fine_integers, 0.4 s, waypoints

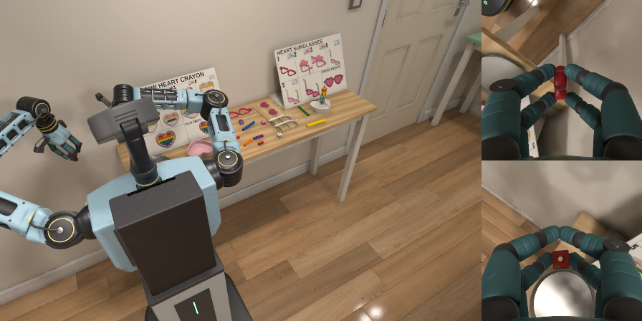R 534 51 226, 56 34 -76, 59 -80 8, 0, tips 19 -8 127, 19 4 126, -19 14 130, -19 -17 131. L 471 211 202, 13 -12 -98, 69 72 0, 8, tips 19 10 131, 19 -14 131, -19 -13 130, -19 11 130. Base. Camera -570 18 923, 66 -31 -68, -45 -89 -4
53420,5109,22621,-26591,-9175,-10202,0,1859,-807,12719,1857,383,12584,-1857,1381,13013,-1857,-1671,13063,47133,21144,20215,11124,27617,-973,769,1855,1034,13087,1857,-1355,13104,-1857,-1333,13031,-1857,1128,13035,0,0,0

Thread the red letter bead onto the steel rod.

53394,5046,22650,-26592,-9177,-10210,0,1859,-384,12525,1857,-251,12221,-1857,-621,12106,-1857,431,12068,47103,21088,20255,11122,27610,-971,0,1885,55,12644,1857,434,12301,-1857,279,12251,-1857,-564,12181,168,-1231,-55
